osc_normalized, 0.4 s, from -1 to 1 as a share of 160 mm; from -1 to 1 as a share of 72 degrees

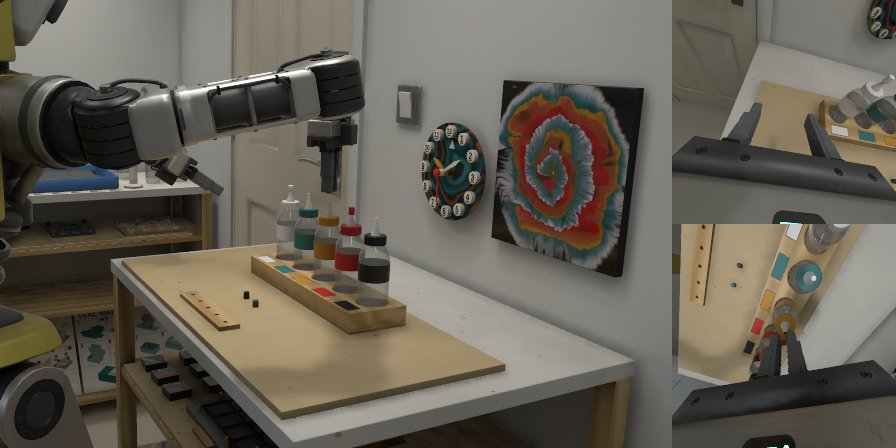R 505 -295 222, -1 0 -100, 99 11 -1, 10. L 589 40 172, 70 -43 -57, -52 -85 1, 61. Base. Camera -697 -956 448, 86 46 -21, 48 -88 3

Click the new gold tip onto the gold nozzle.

[0.008, -0.001, -0.005, 0.000, 0.000, 0.000, 1.00, 0.000, 0.000, 0.000, 0.000, 0.000, 0.000, -0.10, 0.000, 0.000, 0.000]
